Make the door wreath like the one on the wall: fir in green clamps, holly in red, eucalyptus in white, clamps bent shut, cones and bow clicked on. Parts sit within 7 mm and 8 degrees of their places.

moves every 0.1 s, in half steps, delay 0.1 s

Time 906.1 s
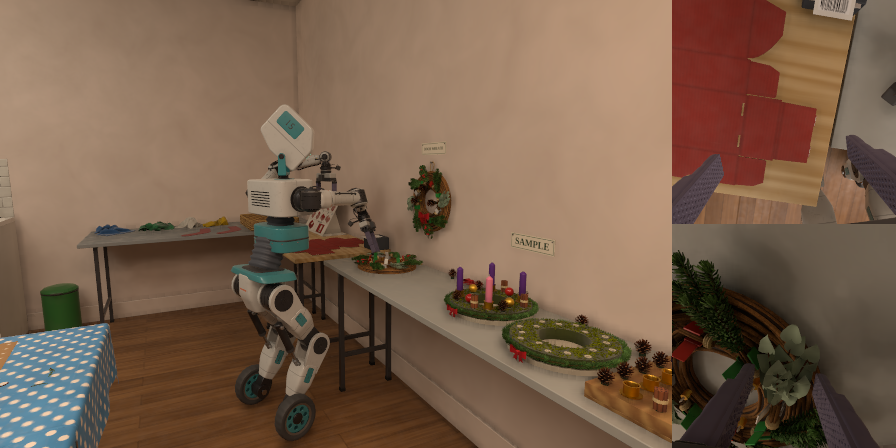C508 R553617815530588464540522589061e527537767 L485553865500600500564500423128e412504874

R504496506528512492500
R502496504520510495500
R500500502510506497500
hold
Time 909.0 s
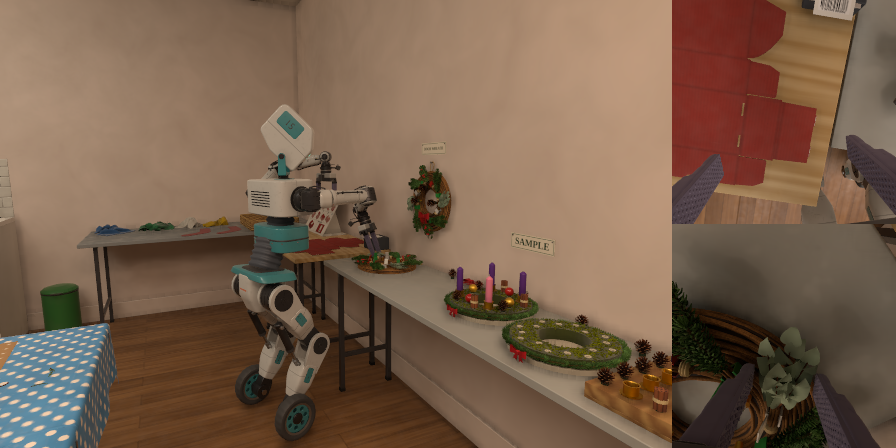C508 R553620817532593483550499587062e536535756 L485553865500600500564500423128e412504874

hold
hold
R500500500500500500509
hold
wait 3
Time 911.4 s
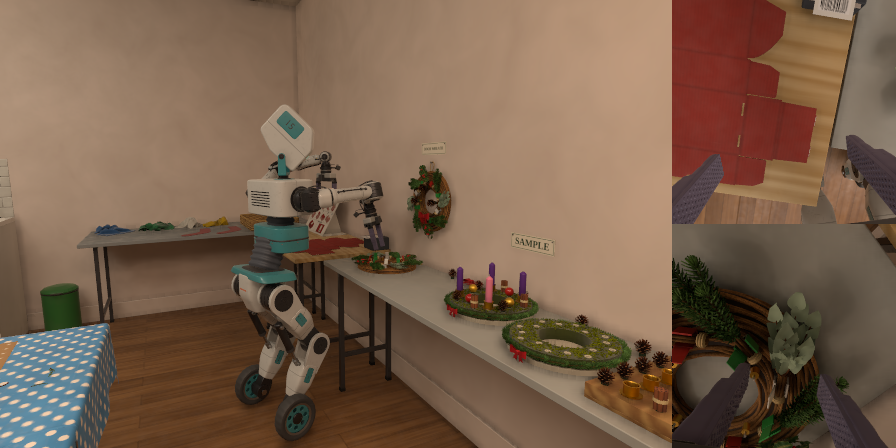C508 R558610811528596493551492585063e542528744 L485553865500600500564500423128e412505874

R542532465502504474472
R525536486501502490469
R512524495
R504508500
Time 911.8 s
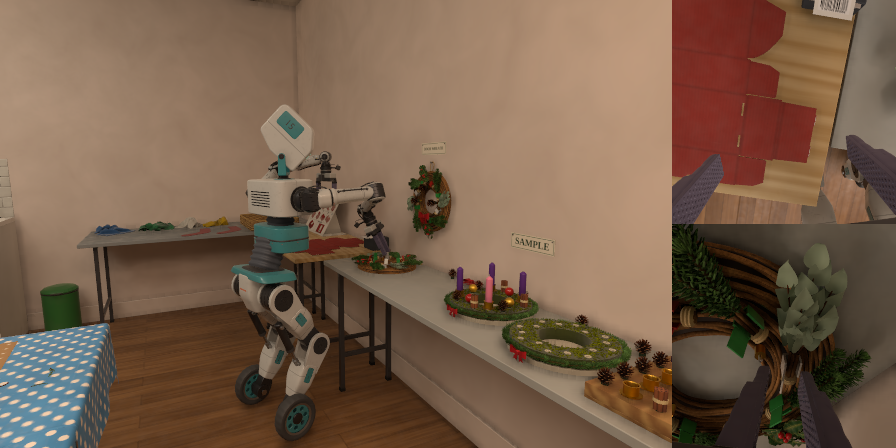C508 R566617805544590493551482584031e544530739 L485553865500600500564500423128e412505874

hold
hold
hold
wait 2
R496500502498498502500
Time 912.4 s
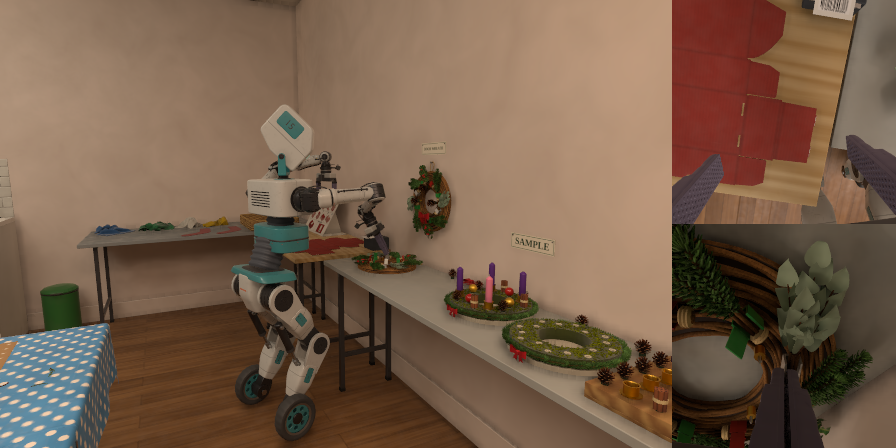C508 R566617805544590493551481584002e544530740 L485553865500600500564500423128e412505874

R490500505496496502500
R483500509496494502500
R477500514496490502500
R469500518494488504500
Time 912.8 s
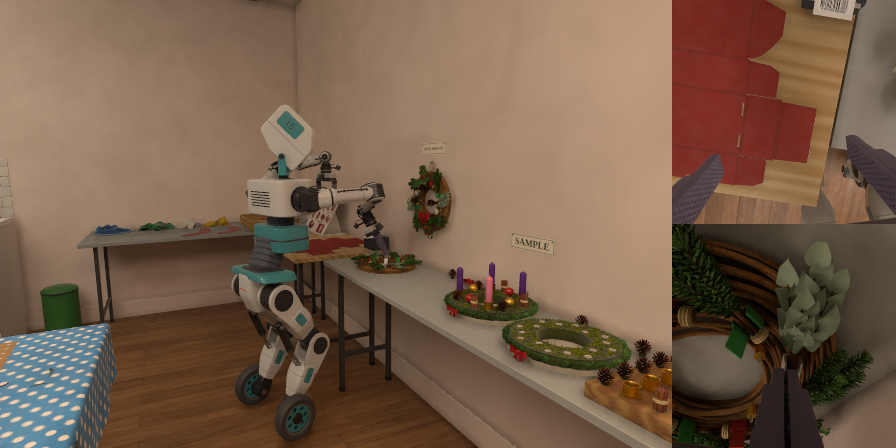C508 R565617806543590493548483586002e544530741 L485553865500600500564500423128e413505874

R465500522494488504500
R463500523494488504500
R461500523494488504500
R463500521494488504500
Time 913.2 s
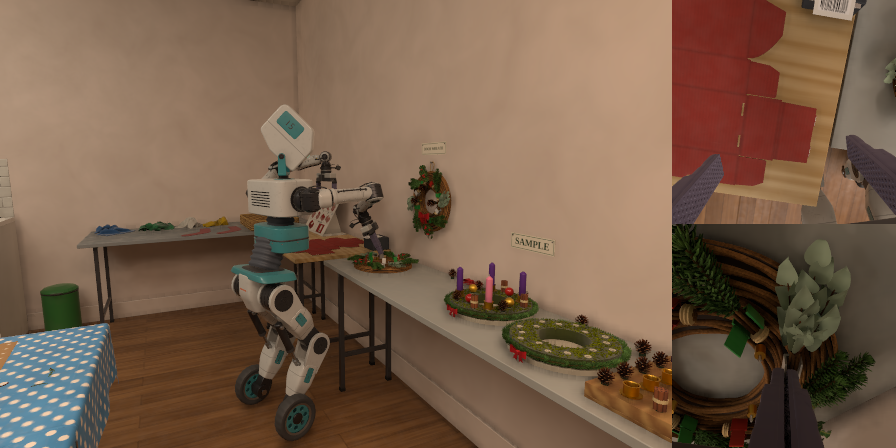C508 R559617809542590493542487590002e542530744 L485553865500600500564500423128e413505874

R469500516494490504500
R475500514496492502500
R481500513492494503500
R491500509477496510500
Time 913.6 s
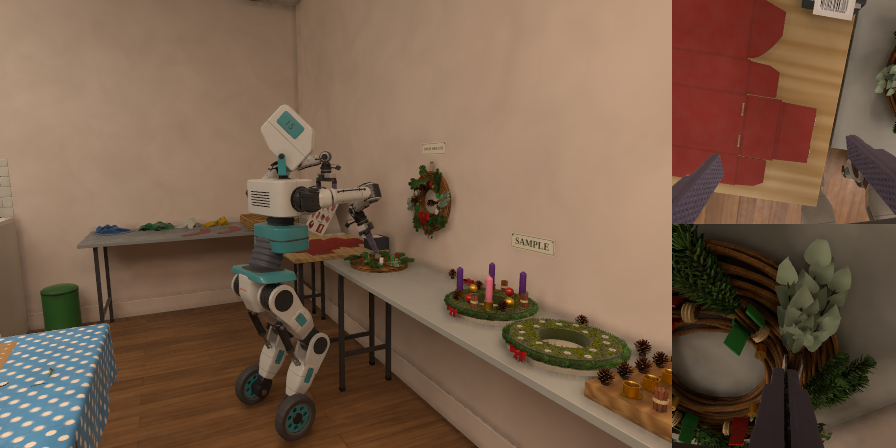C508 R553617813541591493534492594002e540530748 L485553865500600500564500423128e412505874

R497500508459498515500
R496500506459500515500
R496502506469500510500
R498502504474500508500
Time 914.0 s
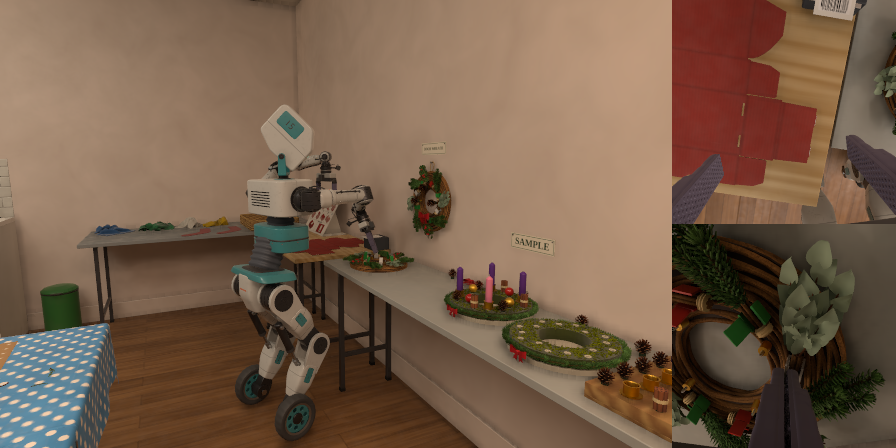C508 R552617814532589469533520592002e532534761 L485553866500600500564500423128e412505874

R498502504476500508500
R498502504476500508500
R498500502482500505500
R496500502492500503500
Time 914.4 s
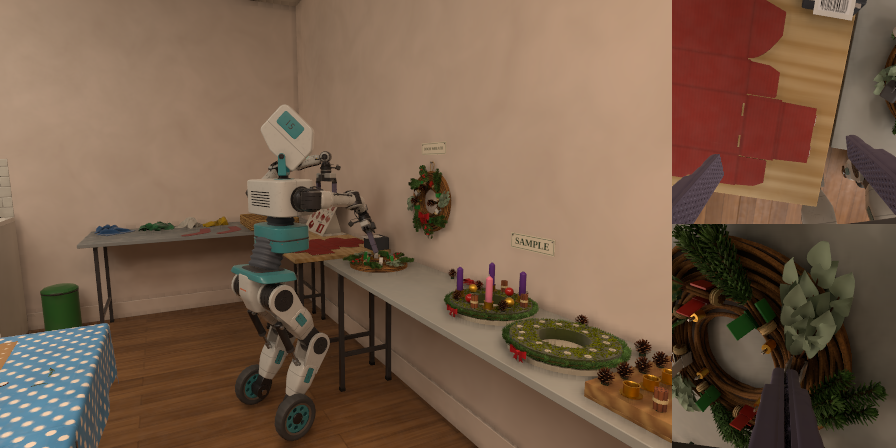C508 R552617814526584453531538587002e519541774 L485553865500600500564500423128e412505874

hold
hold
R498500500
R498500500498500500512
hold
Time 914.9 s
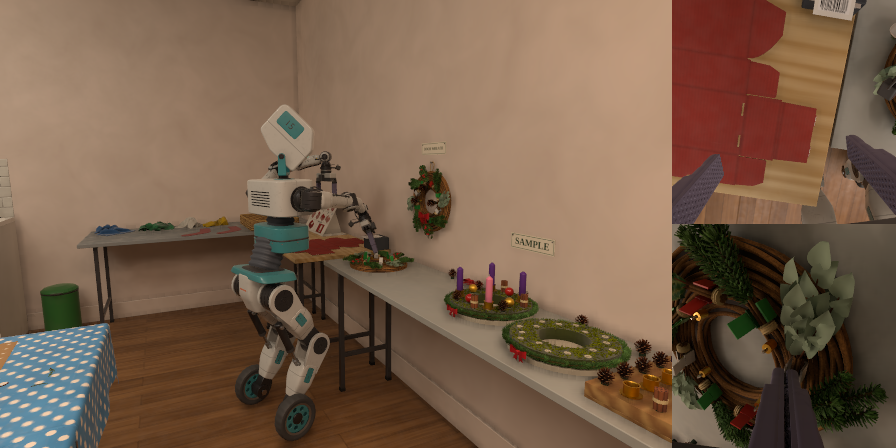C508 R552617814526584452531540586002e515543776 L485553865500600500564500423128e412505874

hold
hold
hold
hold
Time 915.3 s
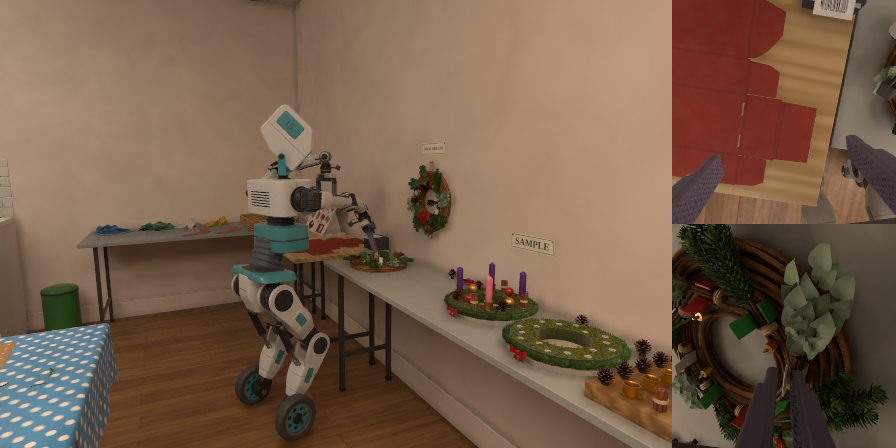C508 R552617814526584452530541586014e514544777 L485553865500600500564500423128e412505874

R502494502510506503500
R504482506531516510500
R507474508545520515500
R502474502550512521500
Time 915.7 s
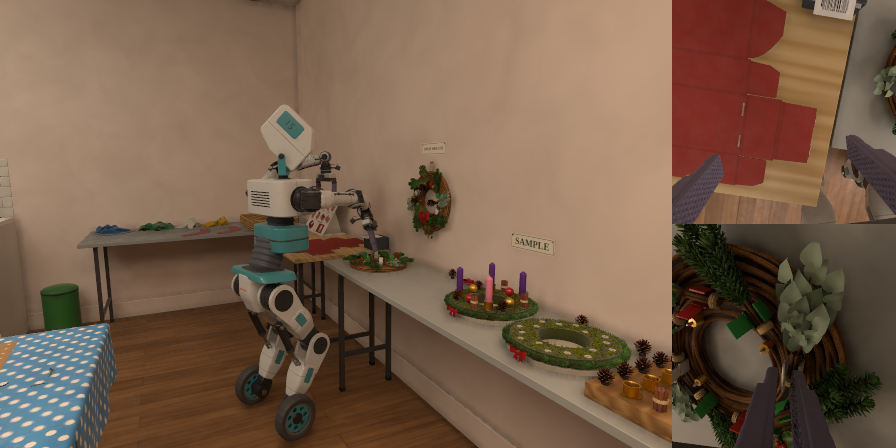C508 R552616815521589459534533588014e522539771 L485553866500600500564500423128e412505874

R498478494548500525500
R495490488542496523500
R493506484533498518500
R495518490519500511500
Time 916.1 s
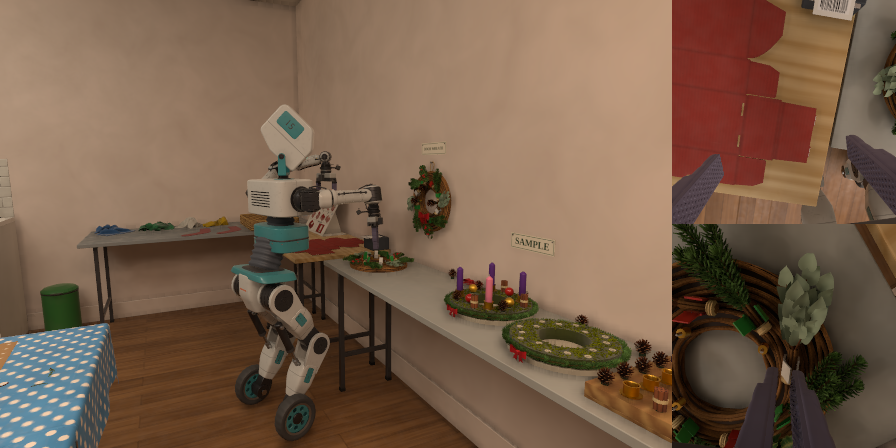C508 R552612814504600494534504594014e541533746 L485553865500600500564500423128e412505874

R500524498
R500526506502500502500
R503530510
R503540510
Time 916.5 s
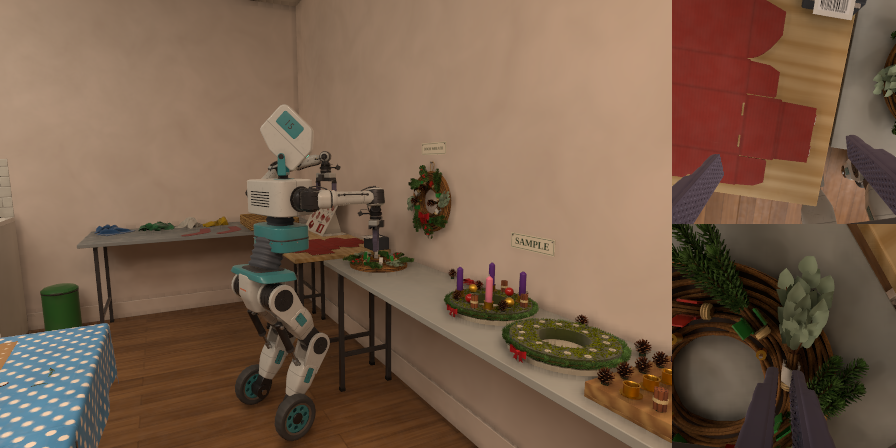C508 R552615814501600502534498594014e544535739 L484553865500600500564500423128e412505874

R503546508
R500546500
R498540494
R497542492
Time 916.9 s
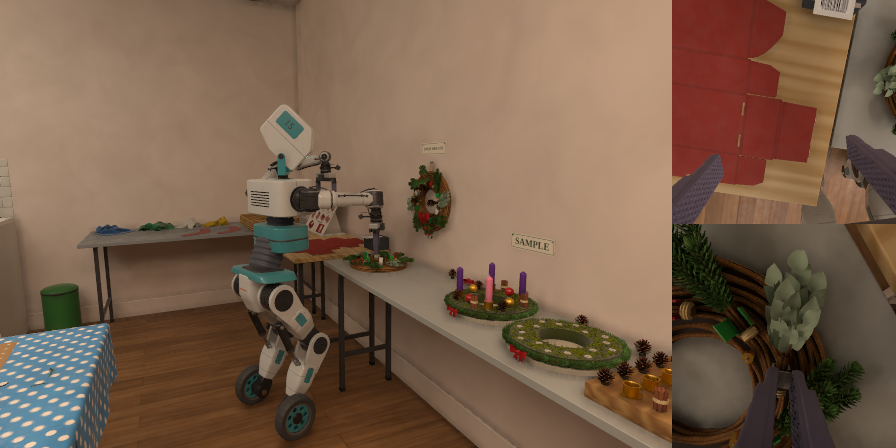C508 R553619817501600503534497594013e543538742 L484553865500600500564500423128e412505874

hold
hold
R497542490
hold
R497528492
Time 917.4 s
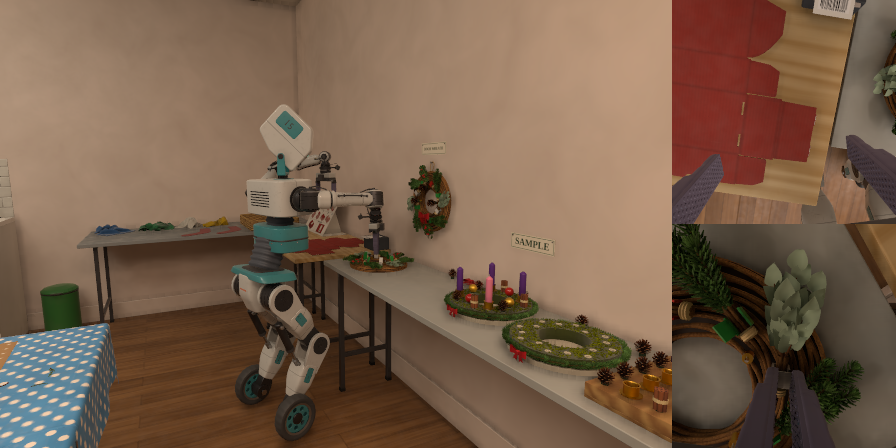C508 R553619817502600504534496594013e544538741 L484553865500600500564500423128e412505874

R497508490492498505503
R504478478490490503500
R513448459490478501505e509462479 Le500500500
R529448430490460499500
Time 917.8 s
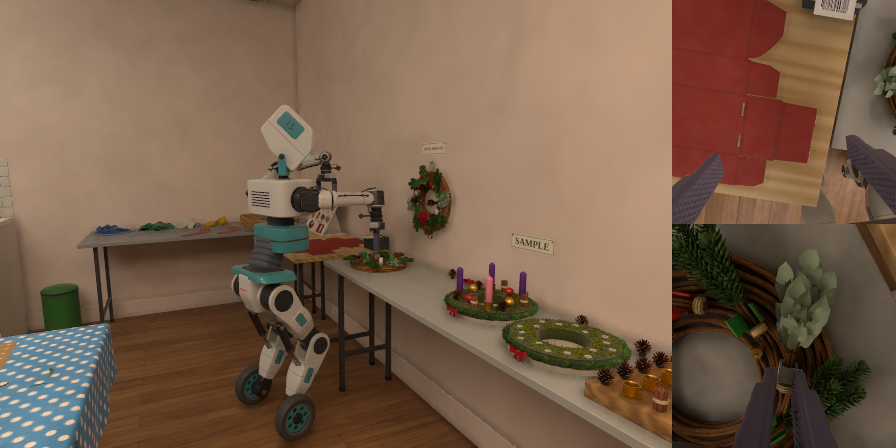C508 R554616813501600500529500596019e544537741 L485553866500600500564500423128e412505874

R543478401486440497503
R551498388482430499500
R550502386482430501500
R543510401484440501500
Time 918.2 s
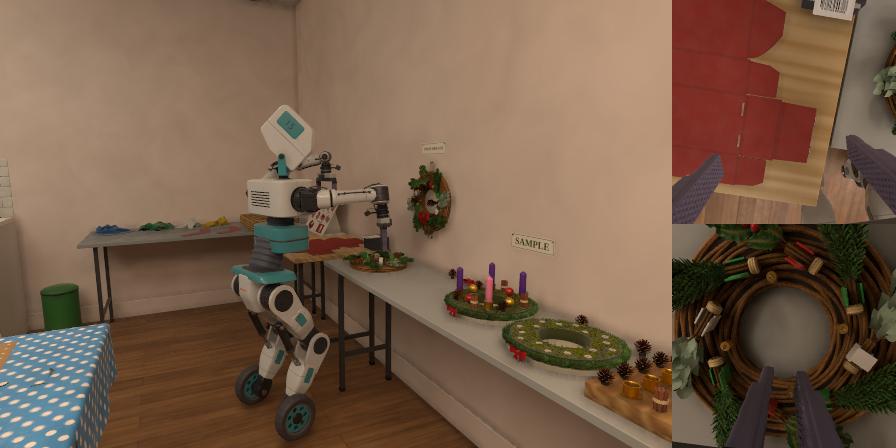C508 R563611792505599491484510598022e548531727 L485553865500600500564500423128e413505874

R535520423486454501500
R521530452490474501500
R509536479496492500478
R504528494
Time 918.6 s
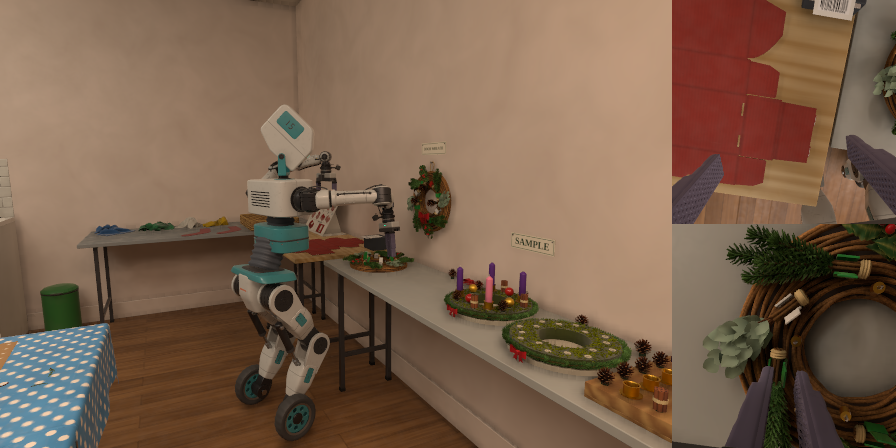C508 R569615778508599485458517589022e549532717 L485553865500600500564500423128e413505874

R502512498500500500500
hold
hold
hold
